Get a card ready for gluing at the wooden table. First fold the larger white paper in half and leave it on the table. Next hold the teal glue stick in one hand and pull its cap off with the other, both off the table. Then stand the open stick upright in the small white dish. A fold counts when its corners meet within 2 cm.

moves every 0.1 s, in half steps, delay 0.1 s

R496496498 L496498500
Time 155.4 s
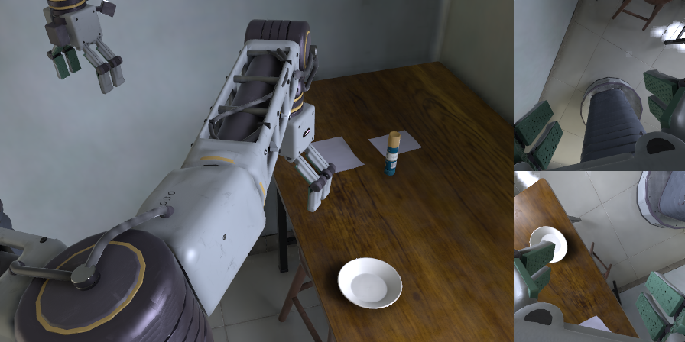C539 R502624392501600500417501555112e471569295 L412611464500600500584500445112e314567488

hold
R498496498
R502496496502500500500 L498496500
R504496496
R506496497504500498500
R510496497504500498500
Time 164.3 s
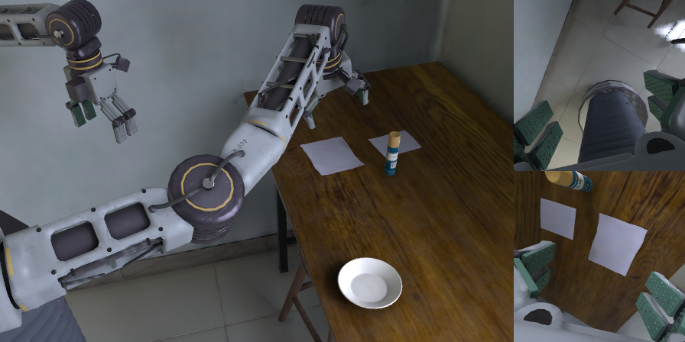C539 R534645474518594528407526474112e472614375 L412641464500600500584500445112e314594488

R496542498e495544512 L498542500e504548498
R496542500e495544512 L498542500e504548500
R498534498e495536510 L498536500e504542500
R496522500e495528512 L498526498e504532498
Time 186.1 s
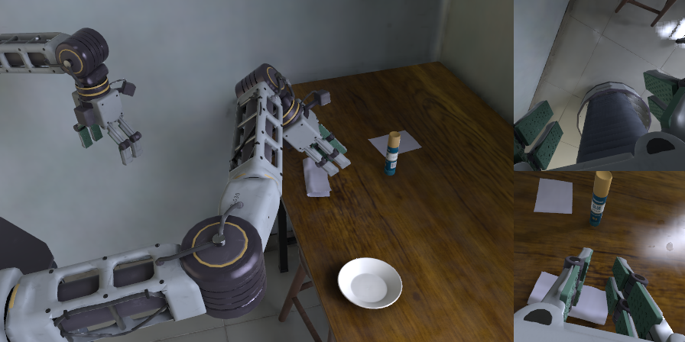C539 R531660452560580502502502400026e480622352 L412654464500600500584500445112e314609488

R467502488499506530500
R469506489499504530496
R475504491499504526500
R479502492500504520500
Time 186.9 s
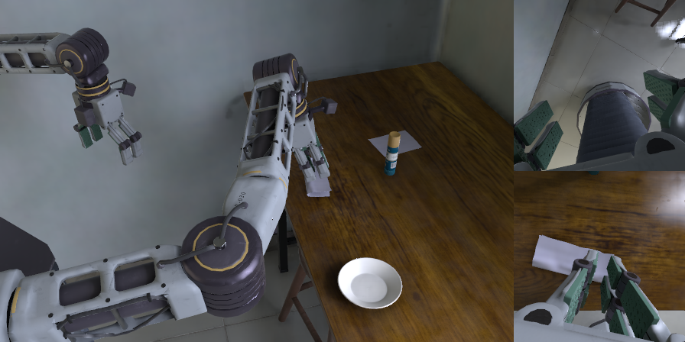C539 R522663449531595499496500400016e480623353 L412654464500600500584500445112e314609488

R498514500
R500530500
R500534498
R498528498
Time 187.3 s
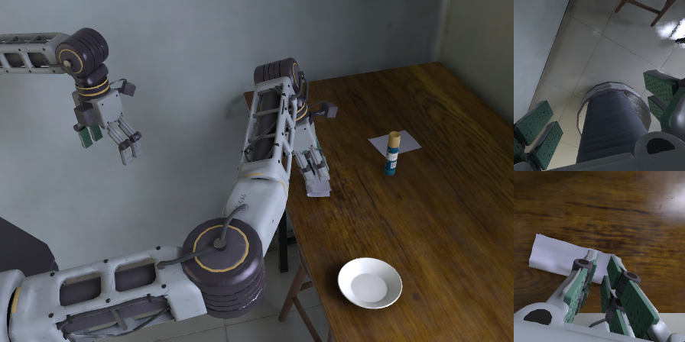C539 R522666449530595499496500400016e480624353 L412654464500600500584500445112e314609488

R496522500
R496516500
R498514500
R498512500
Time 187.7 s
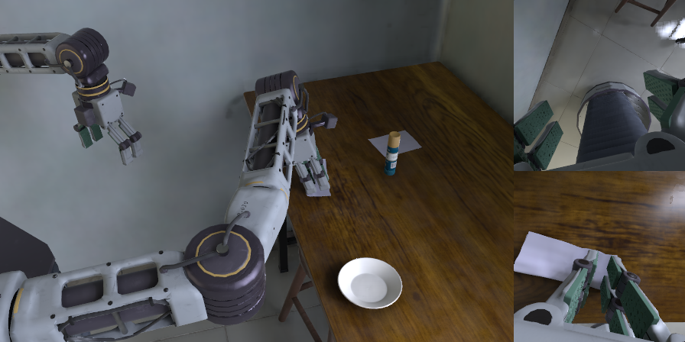C539 R522672449531595499496500400016e480627352 L412654464500600500584500445112e314609488

R498512498
R498516500
R498518500
hold
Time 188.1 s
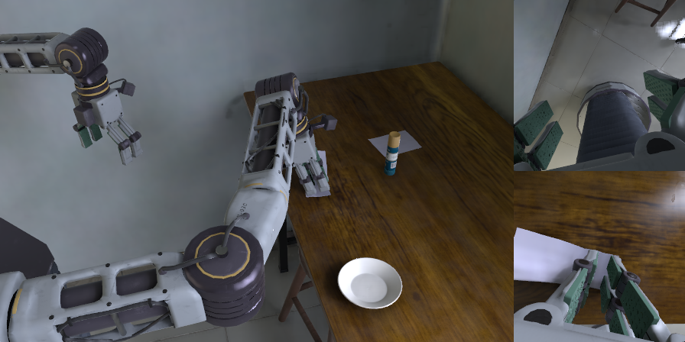C539 R522673449531595499496501400016e480627352 L411654464500600500584500445112e315609488

R498512498
R498504498
R498488500
R498470500
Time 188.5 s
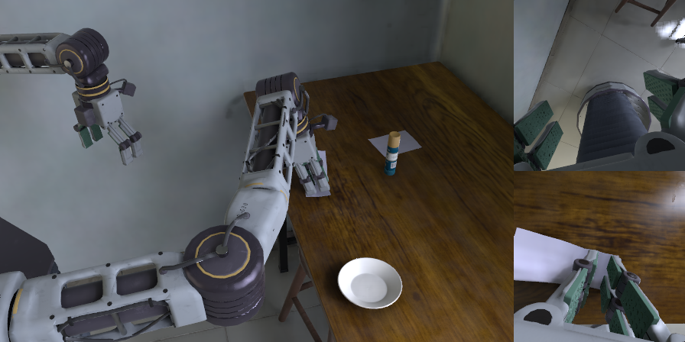C539 R522673449530595499496500400016e480627352 L412654464500600500584500445112e315609488

R498452500e497480506
R496448498
R496454498
R498468500
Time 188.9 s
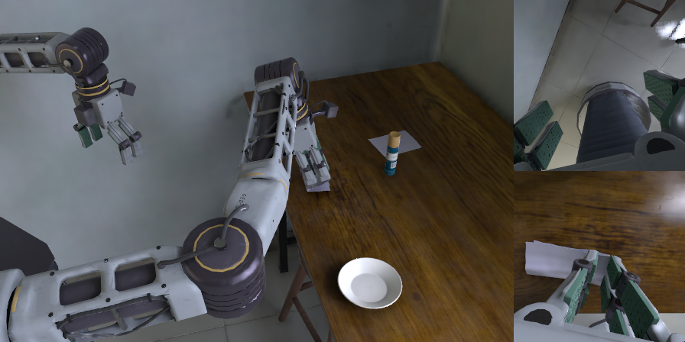C539 R522664448531595499496500400016e480624352 L411654464500600500584500445112e314609488

R498482500
R498490500
hold
hold
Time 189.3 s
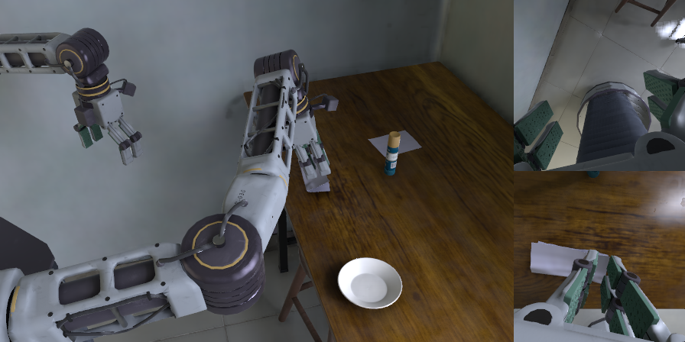C539 R522661449530595499496500400016e480622353 L412654464500600500584500445112e314609488

R496496498504508502503
R496496496509516507508
R497496494513522511500
R495498491514526516506
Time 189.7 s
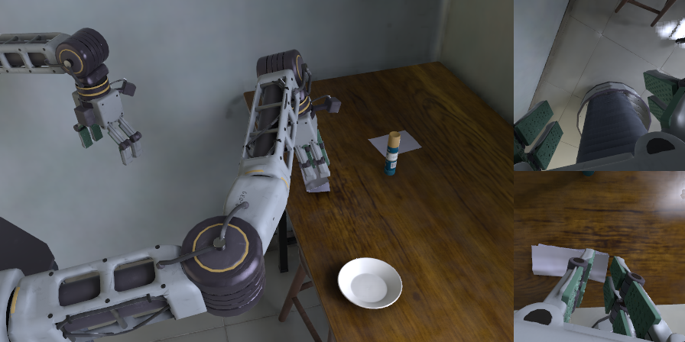C539 R522661448527596501488504401024e480623352 L412654464500600500584500445112e314609488

R495498491514528516500
R497496492516528516506
R495496491516530516500
R495496491516530516505
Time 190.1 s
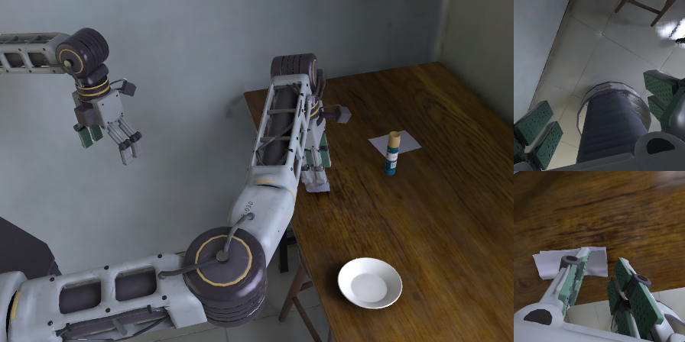C539 R522661446516598508466513407036e481625349 L412654464500600500584500445112e314609488

R495496491516530516500
R495496491518530518506
R495496491518528518500e502504478 Le504504498
R497498492516528516505
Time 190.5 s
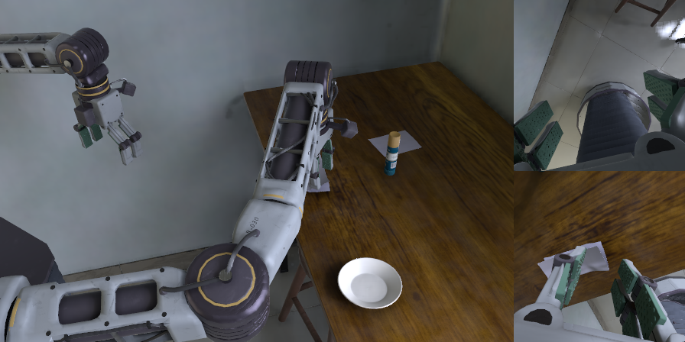C539 R521661445505598519442518421047e482627342 L412654464500600500584500445112e314609488

R497498492516530516500
R495500493516530518506
R495502491516530518500
R495504491516530516505
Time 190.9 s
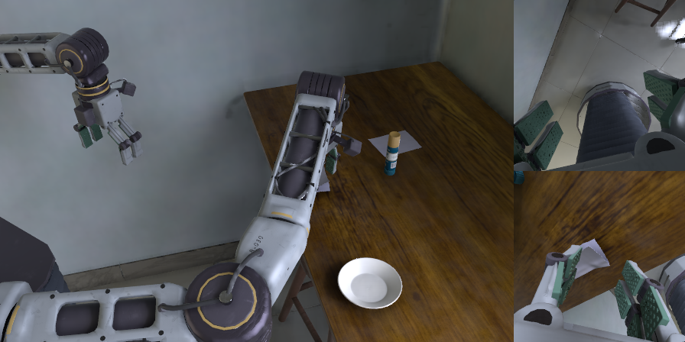C539 R521662443499596529426519436058e482628338 L412654464500600500584500445112e314609488

R495504491518530516500
R497504492518528516505
R497504492516528516500
R495504493516530518505
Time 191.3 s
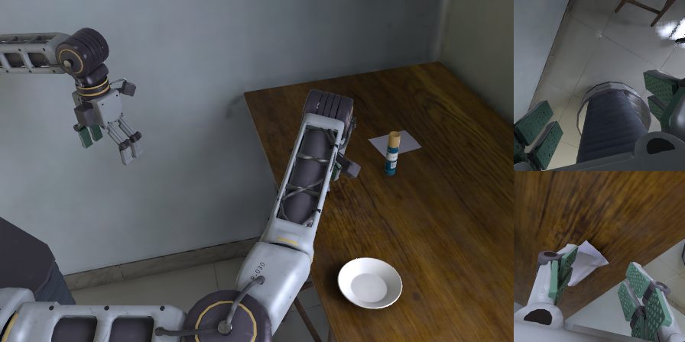C539 R520663442496591542411516457068e482631329 L412654464500600500584500445112e314609488

R497506494516530518500
R497506492516528516504
R497504492516528516500
R497502492517526514503
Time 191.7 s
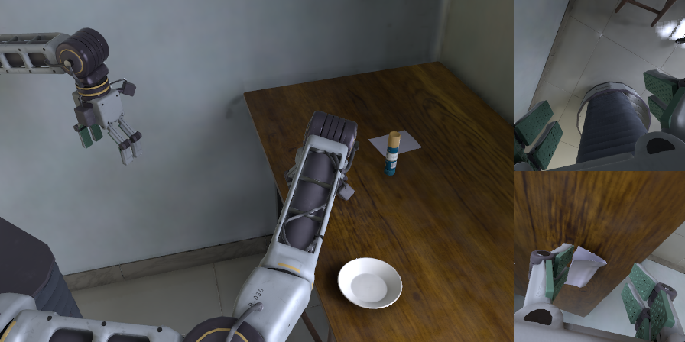C539 R520665440495585553403508479077e481632321 L412654464500600500584500445112e314609488

R497502494515522512500
R497502494511518511500
R496498498505510507500
hold
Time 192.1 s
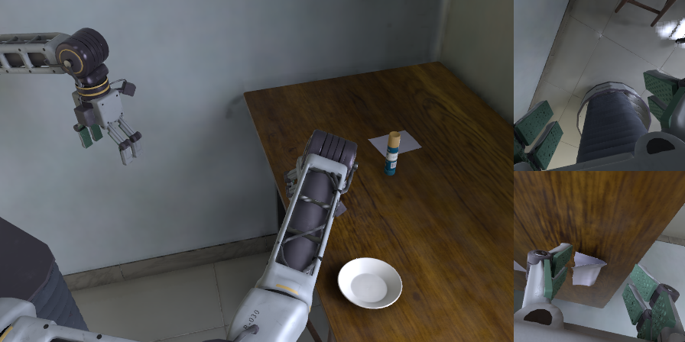C539 R520666439497579562400500496080e479632313 L412654464500600500584500445112e314609488

hold
hold
R497490506492500499495
R499484514482498498488e513496552
R497476524474498497500e515488570
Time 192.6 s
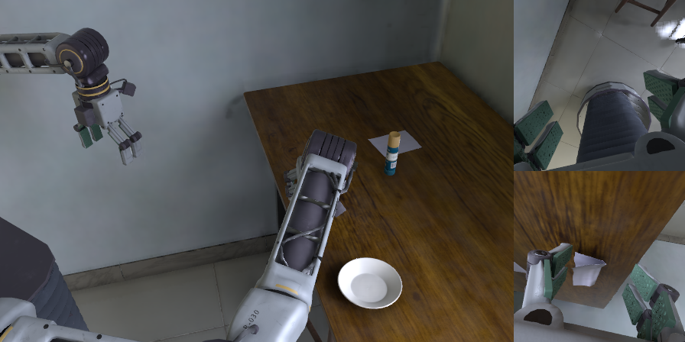C539 R520666439497580560400500496080e479633315 L412654464500600500584500445112e314609488

R499474528468498497488e513486586
R499474530466498496500
R497480532464500496489
R496492534464500496500
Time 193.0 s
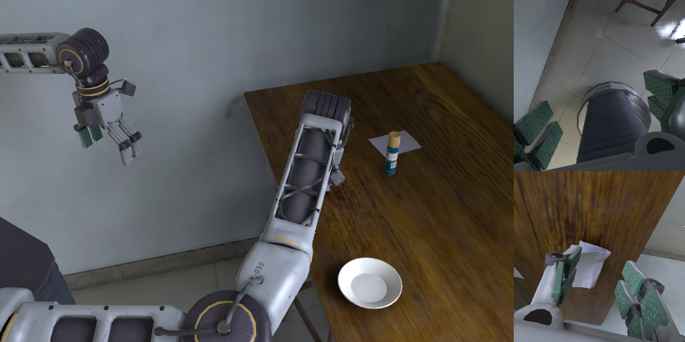C539 R520662445497591541400500494059e482630331 L412654464500600500584500445112e314609488

R496504538466498496487
R498512538466498496500
R498514538466498496490
R496514534472500497500
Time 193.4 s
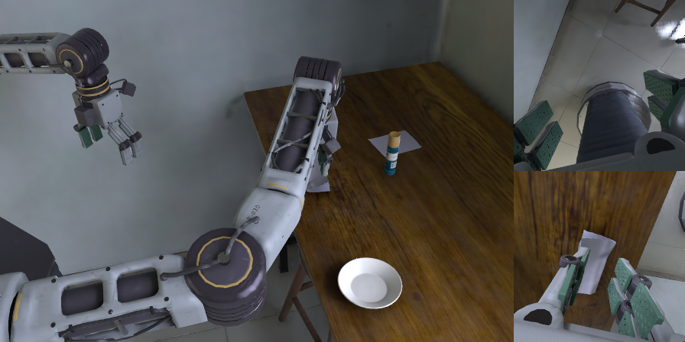C539 R520663454498599513400499492035e479625360 L412654464500600500584500445112e314609488

R495512528478500496500
R497504514488500497500
R498498504496500498500
hold
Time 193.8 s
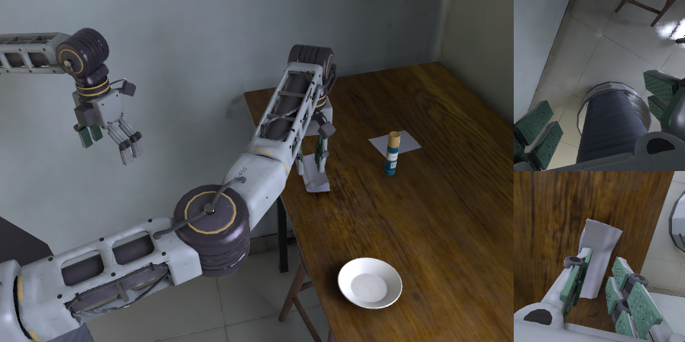C539 R519666459499600500400499492031e475624370 L412654464500600500584500445112e314609488

hold
R496510500500500500503
R494524499
R496528498
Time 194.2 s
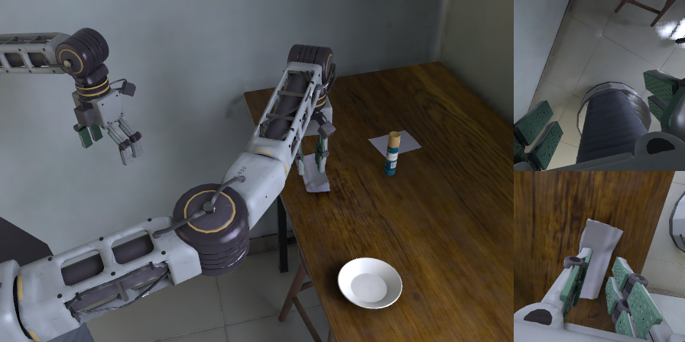C539 R519668459500600500400500492034e475625370 L412654464500600500584500445112e314609488

R496522498
R496516500
R496512500
R496510500
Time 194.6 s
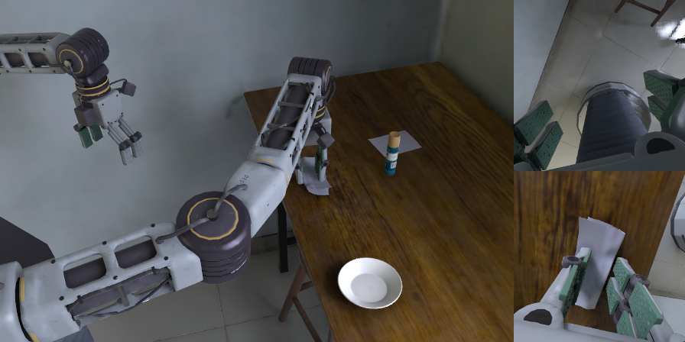C539 R519673459500600500400500492034e475627369 L412654464500600500584500445112e314609488

R498508500
R498506500
hold
hold
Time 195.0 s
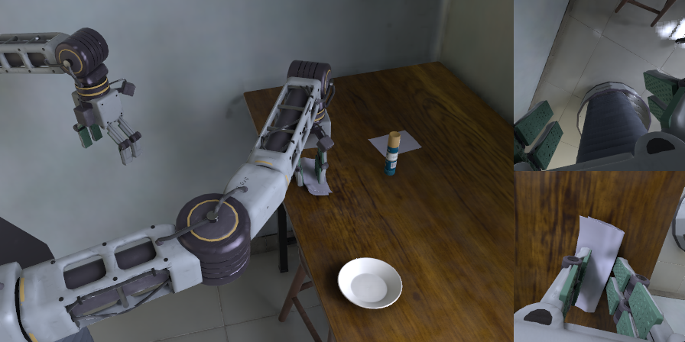C539 R519674459500600500400500492034e475628369 L411654464500600500584500445112e314609488

R496504500500500500496
R494504497500500500492
R492504497
R490504499
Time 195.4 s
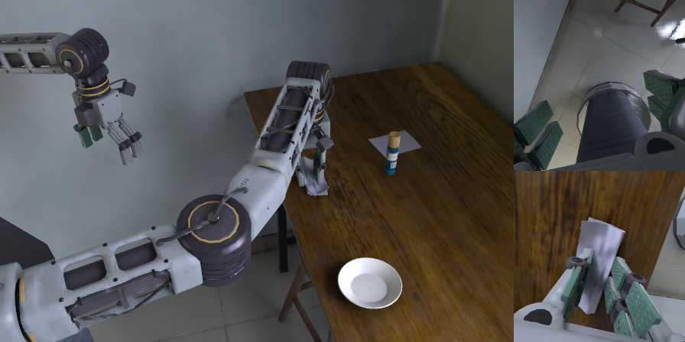C539 R519674459501600500400501492027e476628368 L412654464500600500584500445112e315609488

hold
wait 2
R494504497500500502496
R492504497500500502492
R492504497
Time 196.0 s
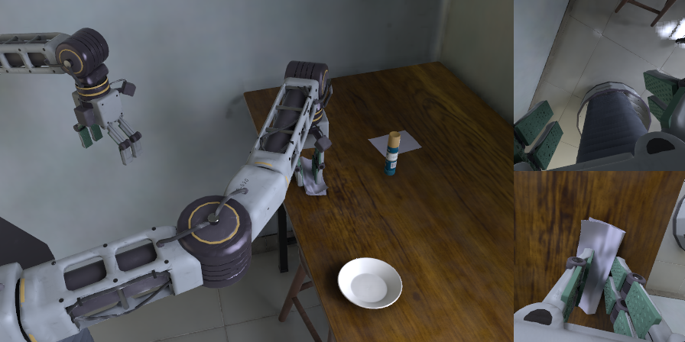C539 R518674459501600501400501492026e476628368 L412654464500600500584500445112e314609488

R494504497
hold
hold
R496498498500500502503
R496492498500500502512
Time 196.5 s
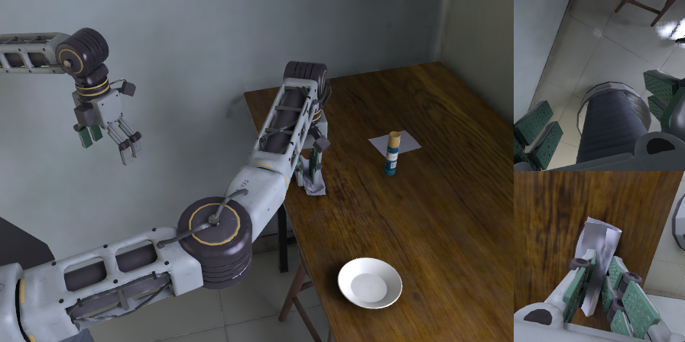C539 R518674459501600500400501492020e476628367 L412654464500600500584500445112e314609488

R498480500
R502468500500500500513
R502460498
R502458498500500500510
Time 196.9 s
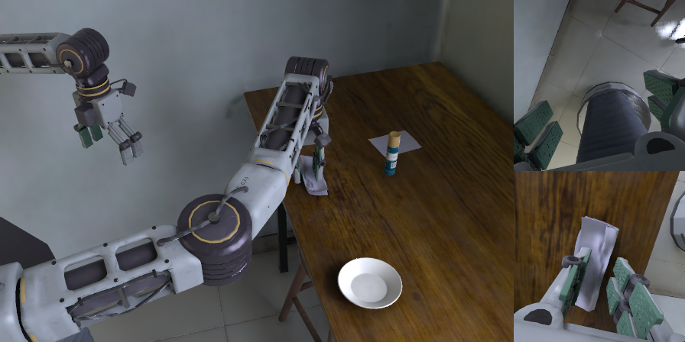C539 R518671459500600500400500492040e476627368 L412654464500600500584500445112e314609488

R504462500
R506472501e490482517
hold
R500492498
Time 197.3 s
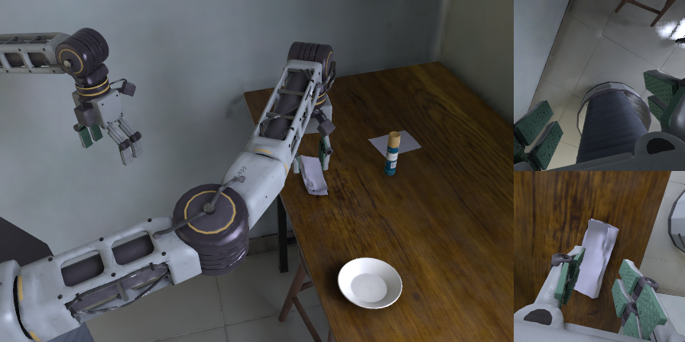C539 R520664459499600501400499492050e475622370 L412654464500600500584500445112e314609488

hold
hold
R500492498495492493500
R504490498491484487500
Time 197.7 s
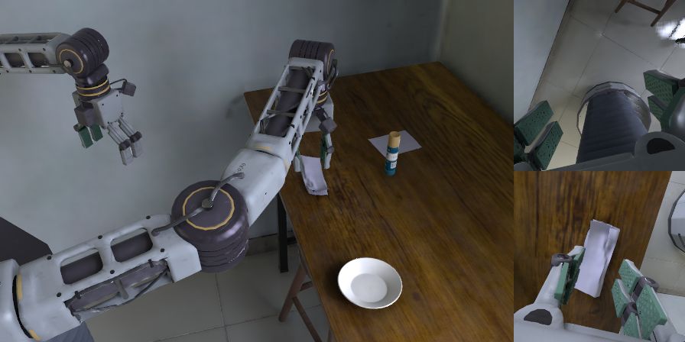C539 R520664459500600500400500492050e475622370 L412654464500600500584500445112e314609488

R506488499488480485500
R510488497486476482503
R513486495484474480503
R513486495482472480500
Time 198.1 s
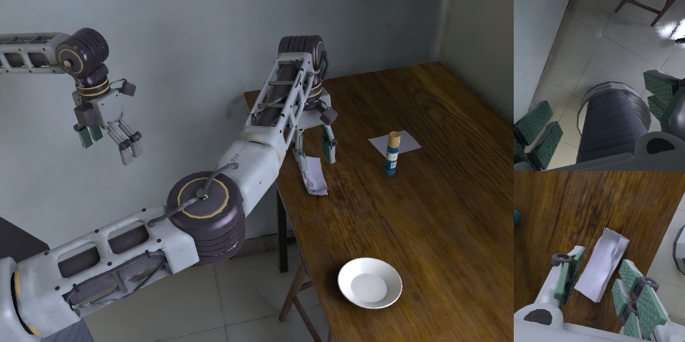C539 R523662459513599491404510475052e473620373 L412654464500600500584500445112e314609488

R512486497482472478500
R512486497482472478500
R513486495484472478500
R512486497484472480500
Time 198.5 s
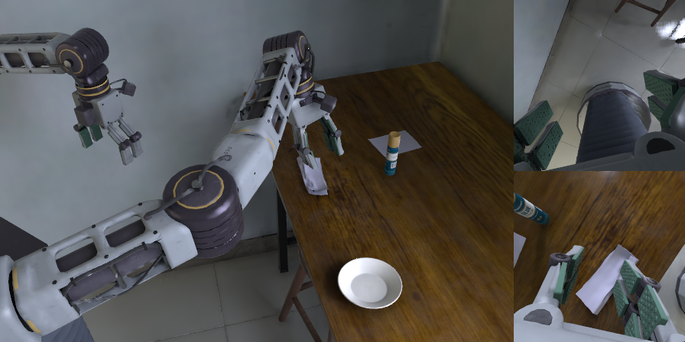C539 R526660458531594483414520453053e472618374 L412654464500600500584500445112e314609488

R512484497482472480500
R512486499482472478503
R512488497484472478500
R515490496484472480504e503490494
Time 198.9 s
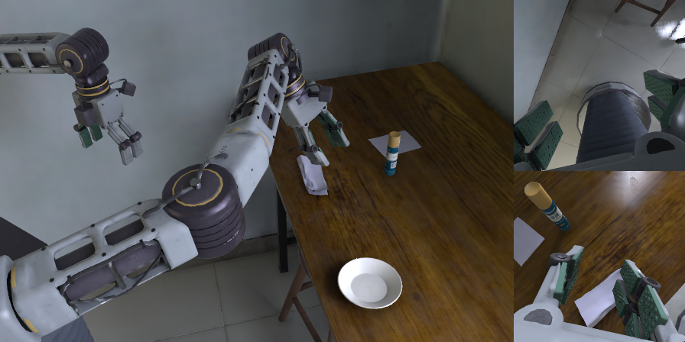C539 R529658458549585481430525433055e473617373 L412654464500600500584500445112e314609488

R516492498482472480500
R516494498482474480500
R518496500484472480500
R520498498484472478503
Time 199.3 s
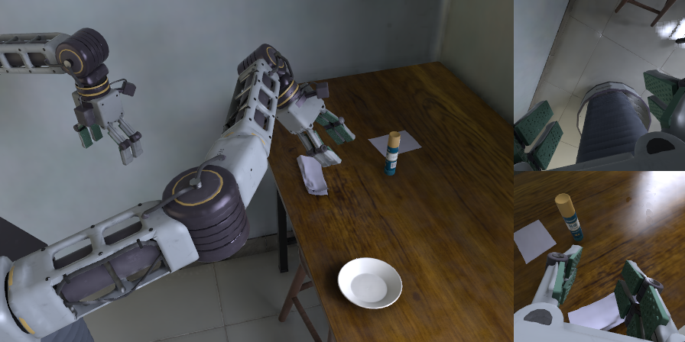C539 R533657458565574482449524417057e474615370 L412654464500600500584500445112e314609488

R520500498484472478500
R518500500484472480500
R518500500482472480500
R518500498482472480504
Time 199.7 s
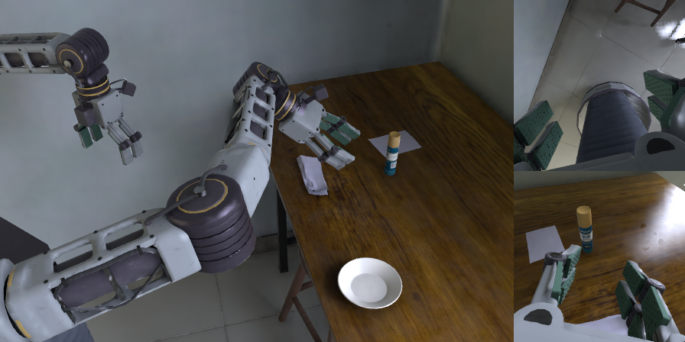C539 R538657458578561489472519406060e476616365 L412654464500600500584500445112e314609488

R518500498484472480500
R520500498484472478500
R518500500484472480500
R516500502484474482500
